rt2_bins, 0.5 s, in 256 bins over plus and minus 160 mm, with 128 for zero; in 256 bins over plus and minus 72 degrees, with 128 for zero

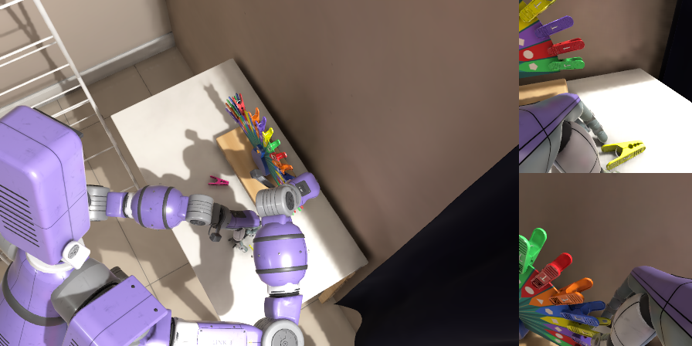R 590 -194 202, 6 20 -98, 96 -28 0, 9, tips 16 30 124, 15 64 125, 7 45 62, -10 44 56. L 450 -184 14, -16 -47 -87, -95 31 0, 27, tips 15 -17 124, 15 -75 125, 7 -44 74, -10 -40 66. Base. Camera 163 -423 1462, 29 24 -93, 68 -73 3

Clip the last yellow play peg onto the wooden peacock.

0 128 126 129 128 128 128 215 128 118 130 127 139 130 128 128 129 128 128 129 128 128 128 128 128 128 206 128 125 128 128 132 128 128 128 128 128 128 128 128 128 128
